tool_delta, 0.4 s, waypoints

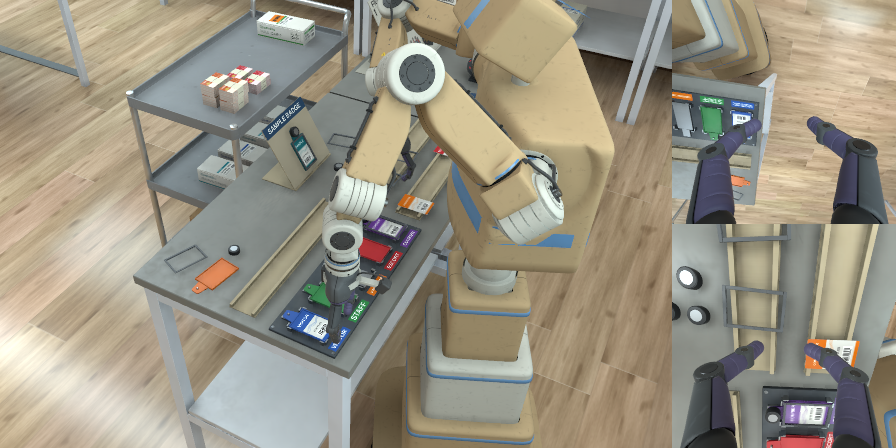R 151 1135 1491, 6 99 11, 89 0 -46, 47, tips 0 -32 146, 0 31 146. L 7 979 835, 0 100 0, -30 0 -95, 53, tips 0 35 146, 0 -35 147. Base. Camera 1204, 0 66 75, 100 0 0

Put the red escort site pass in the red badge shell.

R582513511491505559501t500500500i500500500 L500500500500500500499t500500500i500499500 B500500500
